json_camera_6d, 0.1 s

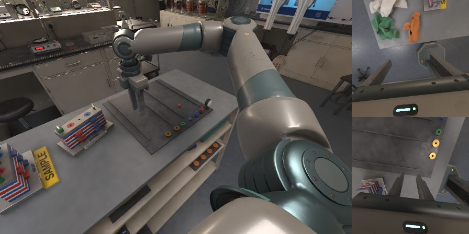R -155 -31 646, -1 74 68, 69 50 -53, 40. L -502 207 52, 1 74 68, 73 -47 50, 128. Base. Head -43 42. Camera 569, 0 -74 -68
{"right": {"position": [-0.155, -0.031, 0.646], "rotation": [0.726, -0.460, 0.511, 0.687, 0.497, -0.530], "gripper": 0.040}, "left": {"position": [-0.502, 0.207, 0.052], "rotation": [-0.687, -0.488, 0.539, 0.727, -0.467, 0.503], "gripper": 0.128}, "base": [0.000, 0.000, 0.000], "head": [-0.756, 0.739]}

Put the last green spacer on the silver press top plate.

{"right": {"position": [-0.084, -0.028, 0.673], "rotation": [0.726, -0.463, 0.508, 0.687, 0.492, -0.535], "gripper": 0.040}, "left": {"position": [-0.502, 0.207, 0.051], "rotation": [-0.687, -0.488, 0.539, 0.727, -0.467, 0.503], "gripper": 0.128}, "base": [0.000, 0.000, 0.000], "head": [-0.754, 0.739]}
